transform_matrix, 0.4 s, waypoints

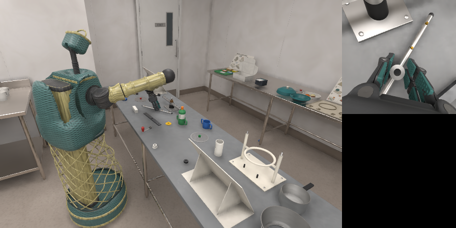R 722 -239 29, 12 -37 -92, -95 -32 0, 35. Base. Camera -820 -1341 930, 76 46 -46, 52 -85 1
matrix: 0.294 -0.948 0.120 0.722 -0.874 -0.318 -0.367 -0.239 0.386 0.003 -0.922 0.029; gripper: 0.035
base: 0.000 0.000 0.000

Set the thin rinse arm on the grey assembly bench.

matrix: 0.295 -0.948 0.122 0.722 -0.874 -0.319 -0.366 -0.239 0.385 0.002 -0.923 0.027; gripper: 0.052
base: 0.000 0.000 0.001
